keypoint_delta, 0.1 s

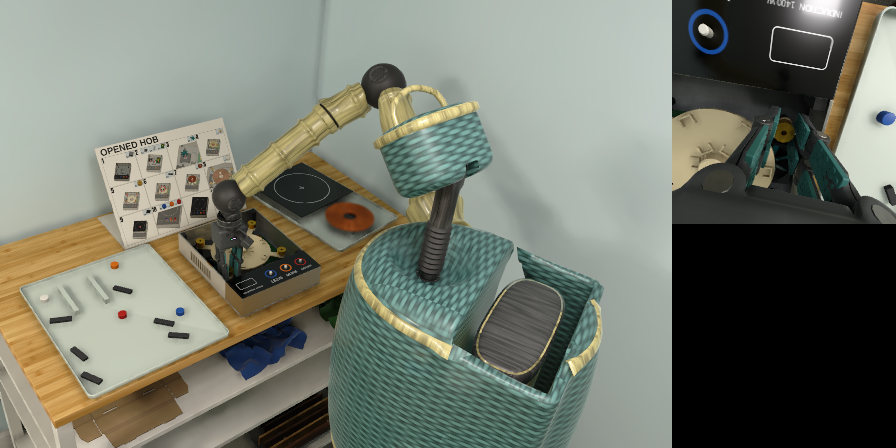R -177 1164 1433, 1 100 -1, -85 0 -53, 21. Base. Camera 1233, 6 57 82, 100 -10 0

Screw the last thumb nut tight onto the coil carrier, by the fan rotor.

R500500500498500495502500506 B500500500
